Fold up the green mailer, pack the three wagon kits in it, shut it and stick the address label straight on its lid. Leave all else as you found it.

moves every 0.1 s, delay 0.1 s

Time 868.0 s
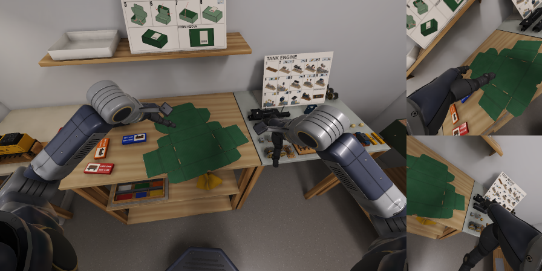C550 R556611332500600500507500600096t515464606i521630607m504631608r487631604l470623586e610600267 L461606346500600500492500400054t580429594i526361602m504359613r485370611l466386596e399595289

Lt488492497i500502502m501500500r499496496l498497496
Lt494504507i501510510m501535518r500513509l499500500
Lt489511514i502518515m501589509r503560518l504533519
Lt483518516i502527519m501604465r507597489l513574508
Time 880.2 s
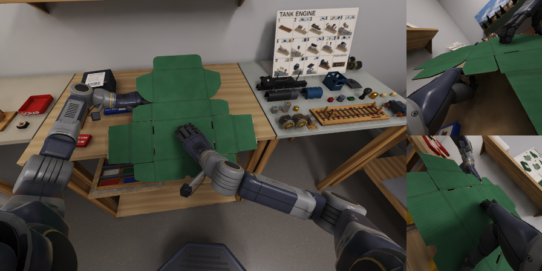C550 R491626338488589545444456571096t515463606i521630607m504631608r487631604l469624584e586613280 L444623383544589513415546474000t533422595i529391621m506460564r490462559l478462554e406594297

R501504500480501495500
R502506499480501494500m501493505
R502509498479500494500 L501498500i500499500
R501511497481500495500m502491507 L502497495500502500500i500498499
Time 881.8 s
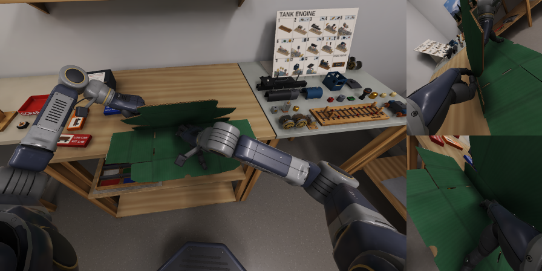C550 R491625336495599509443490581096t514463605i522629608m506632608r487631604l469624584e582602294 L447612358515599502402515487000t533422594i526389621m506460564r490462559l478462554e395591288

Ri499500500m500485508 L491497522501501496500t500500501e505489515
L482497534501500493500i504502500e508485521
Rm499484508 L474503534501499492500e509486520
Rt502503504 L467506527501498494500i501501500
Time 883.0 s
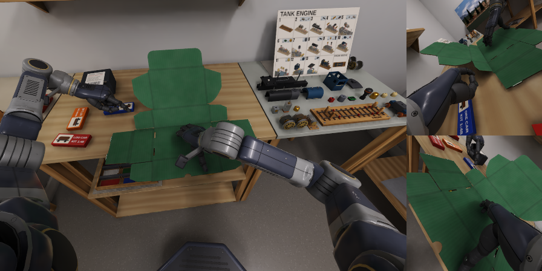C550 R492620332494599509444489582096t517466608i521630607m504616615r487631604l469624584e583601293 L416611373525597503404525485000t533422594i529390621m506460564r490462559l478462554e399576299

Rt498498498m500514494 L501500498500500501500
Rm500512494 L501500499
Lt500501502i499500500
Lt499514515i496501501m500499501
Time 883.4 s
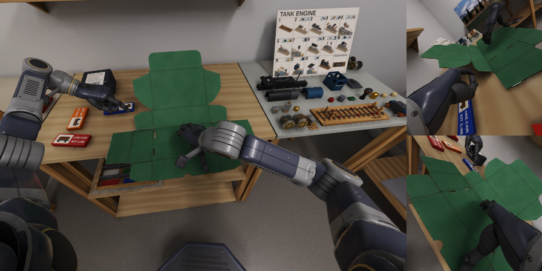C550 R493619332494599508444490582096t515465607i521630607m504628610r487631604l469624584e583600294 L415611373524597503404524485000t533422594i529390621m506460564r490462559l478462554e398576299

Lt495539529i491502502m500499505r500500502l500500501
Lt490566529i490504502m501498507l501500503
Lt486574516i490504502m501497509r500499505l501499504
Lt487553503l501499504
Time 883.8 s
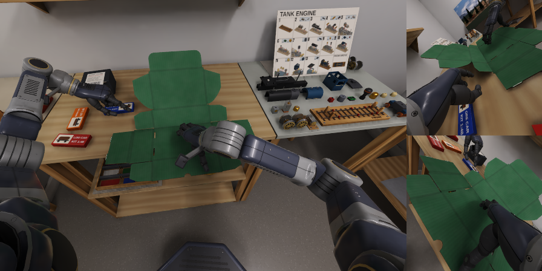C550 R493619332494599508444490582096t515464607i521630607m504630608r487631604l469624584e583600294 L416611373524597503404524485015t529455621i521391623m506459568r490462560l478462555e398576299

Lt491530496l501500501
Lt495513496l500500501
Lr500499501l500499501
Ri500499500 Lt499503499l500499501
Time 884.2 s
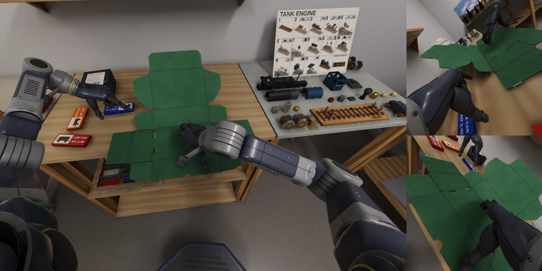C550 R493619332494599508444490582096t515464607i521630607m504630608r487631604l469624584e583600294 L416611373524597503404524485069t516509624i515394624m507457574r490461564l479462558e398576299

Rt500502502i499496503m500491504r500498501
Rt501508508i497489510m500457507r499476509l501492508 Lr500499501
Rt501515513i495484513m501426488r500430500l505455521
Rt498520513i495483512m502428469r502417474l508423502
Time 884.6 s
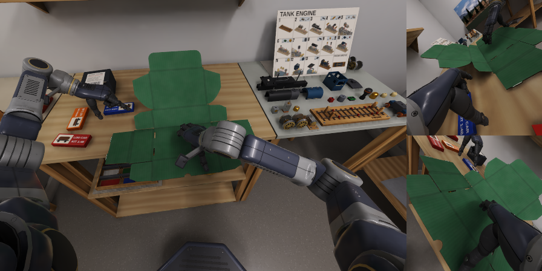C550 R493619332494599508444490582096t515465608i520628609m504625610r487629605l469624584e583600294 L416611373524597503404524485072t515512623i515394624m507456574r490460565l479461559e398576299

Rt501516509i497484508m502456463r503437456l508425469
Rt502511505r502475464l505459455
Rt502507503r501495484l502489472
Rt499506502m500498495
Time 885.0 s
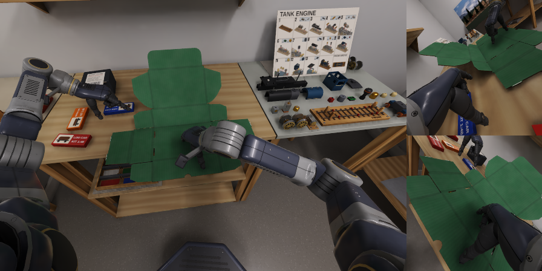C550 R493619332494599508444490582076t516485622i515607623m506545579r489541574l478539571e583600294 L416611373524597503404524485072t515512623i515394624m507456574r490460566l479461559e398576299

Rr501500498l500500498
R501498497501501501500t498507502i500488502r500500496l500501497 L503498496500500501500
R502494490504502502500t499512501i500482502 L511493486500500504500e487507484
R504490483506502504500t500512501i500484501 L518488476499500507500e482511476
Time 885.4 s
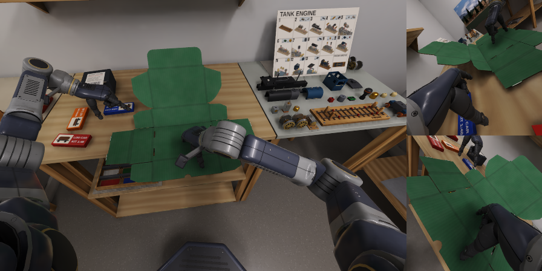C550 R493619331494599508444490582071t516489623i515606624m506544575r490541570l478539562e583600294 L416611373524597503404524485072t515512623i515394624m507456574r490460566l479461559e398576298

R504488478508502505500t501511500i500488500 L523485470498500508500
R504488476509502506500t501509499i500489500 L528485468498500509500
R505491476510503507500t500510500i500495500 L534489470499500508500
R506498477512503507500t500511500i500495500e511517475 L541497475499501506500
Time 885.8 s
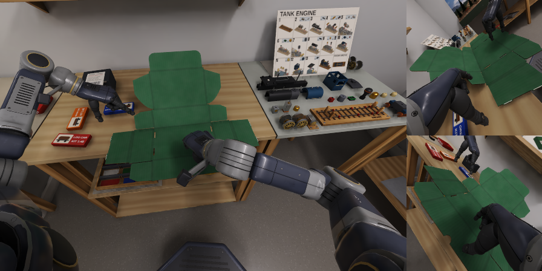C550 R494614323487597520448476582044t515504625i515584625m506543575r490541567l478539560e586604289 L425605361511599501402511484072t515512623i515394624m507456574r490460566l479461559e391581288

R506504479513503507500t500504500i500496500r500500499l501500499e514518468 L545503481499501504500
R505509482513503508500t500511499i501485498m500500497r500500497l501500498e517518463 L547507486500501503500
R503509486511502507500t500502500i500499500m501500500r500500499l501500500e515513468 L547509487500502502500
R501505492t500509499i500493499m500500499r500500499l500500499 L547509487499502502500
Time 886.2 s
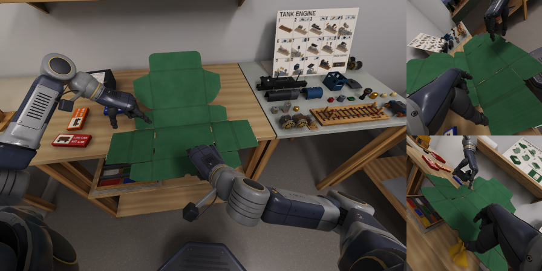C550 R495615315478590539456456578031t515514624i515576625m506543574r490541566l479539559e591612276 L443606352503600501401504485072t515512623i515394624m507456574r490460566l479461559e391586285

Rt500498500i499507501m500500502r500500501l500500501 L546509488e509505509
R500500499500500500500 L544511489500501501500
L535515490500501502500
L521522493
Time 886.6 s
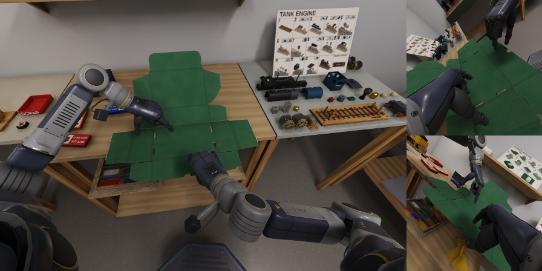C550 R495616314476587543458450576028t515517624i515577625m506543574r490540566l479539559e593614272 L462611347501600500401501487072t515512623i515394624m507456574r490460566l479461559e395589289

L508521497
R500500500 L502512499
hold
hold
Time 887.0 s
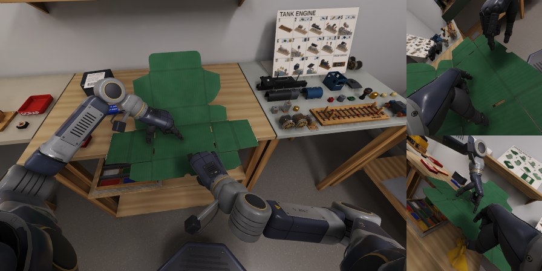C550 R495616314476587543458450576030t515515624i515578626m506543575r490540566l479539560e593614272 L468619345500600500401499488072t515512623i515394624m507456574r490460566l479461559e398593289

L500499499
hold
hold
R500499498 L499499499
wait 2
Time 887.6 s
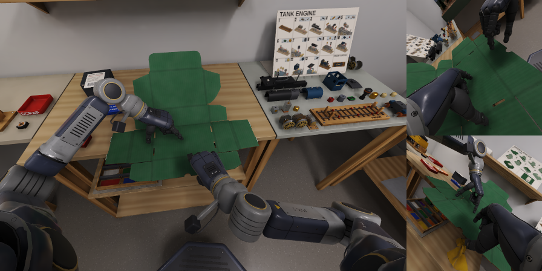C550 R495616314476587543458451576030t515515624i515578626m506543575r490540566l479539560e593614272 L467619345500600500401500488072t515512623i515394624m507456574r490460566l479461559e398593289

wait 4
L499506496500499500500
R500501500501500500500 L498512493500498500500
R500510503504499502500 L499511494
R499519506506498504500 Lt504500501
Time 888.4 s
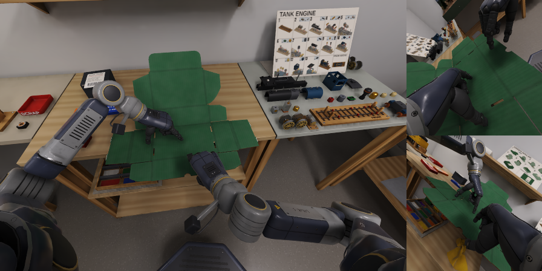C550 R495617314476587544458450576030t515515624i515578626m506543575r490540566l479539560e592614272 L467620345500600500401500486072t512512622i514393623m507456574r490460566l479461559e397595287

R499511509 Lt506500501i502502501
R498496511 Lt507500501i503502501
R498484509 Lt508499500
R499477507499500499500 L498510497t509499500i504502501
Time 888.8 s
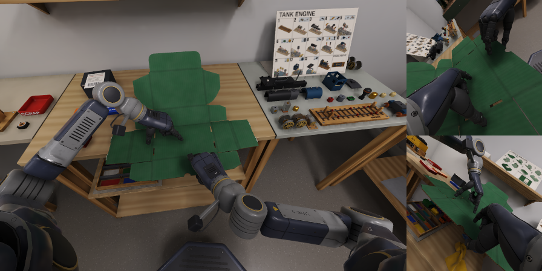C550 R495621317472583548459445572030t515515624i515578626m506543575r490540566l479539560e596613270 L467620345500600501401500486073t511512622i513393623m507456574r490460566l479461559e397595287

R499473509497501497500 Lt509499501i504503502
R498473512495502496500t498506500
R496475517493502496500t498508500e480485536 Lt510499501i504504502
R496479522492502495500t497510500e482479538 Lt510499500
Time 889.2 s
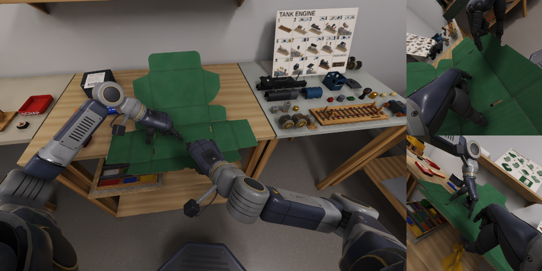C550 R494610321475586544458450575037t517509624i515578626m506543575r490540566l479539560e590612278 L467620345500600501401500486072t512512623i514393623m507456574r490460566l479461559e397595287

R495484526492501495500t497511500e484477534 Lt511499500i504505502
R494489528491501495500t497511500 Le499503496
R494494530490501494500t498511499 Lt510499500
R494500530490500494500t499511499 Lt511499500i504506502
